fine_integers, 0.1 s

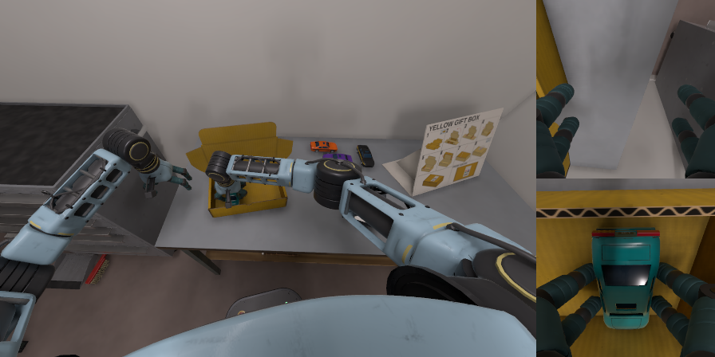R 519 44 26, 21 -1 -98, 5 100 0, 48, tips 19 -32 130, 19 33 131, -19 33 131, -19 -32 131. L 536 232 121, 19 -1 -98, 5 100 0, 95, tips 18 56 131, 19 -56 131, -19 -56 131, -19 56 131. Base. Head -12 53. Camera 127 -14 622, 58 -13 -80, -21 -98 0
51949,4388,2627,714,29291,-74,4849,1862,-3186,13022,1857,3284,13087,-1857,3264,13072,-1857,-3197,13062,53565,23228,12132,730,29491,-131,9520,1842,5584,13109,1857,-5556,13108,-1857,-5600,13106,-1857,5626,13094,0,0,0,-2138,9265

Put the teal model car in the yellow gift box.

51951,4392,2637,722,29309,-89,5234,1862,-3307,13013,1857,3387,13078,-1857,3373,13071,-1857,-3427,13057,53564,23220,12140,730,29492,-136,9540,1889,5549,13158,1857,-5549,13113,-1857,-5595,13112,-1857,5631,13088,8,-11,-3,-2140,9264
